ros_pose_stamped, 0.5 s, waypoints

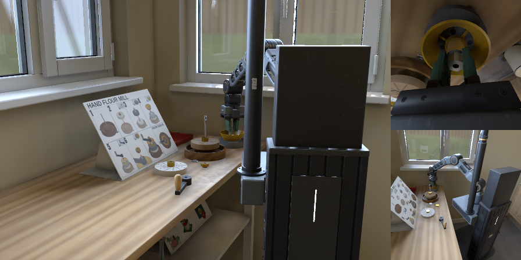R 557 247 861, 0 0 -100, 44 -90 0, 23. Base. Camera -1286 193 1274, 97 12 -22, 12 -99 0
pose: {position: {x: 0.5566, y: 0.2468, z: 0.8607}, orientation: {x: -0.974, y: -0.225, z: -0.002, w: 0.001}}
gripper: {position: 0.0227}
base: {forward: 0.0000, left: 0.0000, turn_left: 0.000}

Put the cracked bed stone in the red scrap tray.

pose: {position: {x: 0.5558, y: 0.2469, z: 0.8675}, orientation: {x: -0.974, y: -0.226, z: -0.001, w: 0.001}}
gripper: {position: 0.0359}
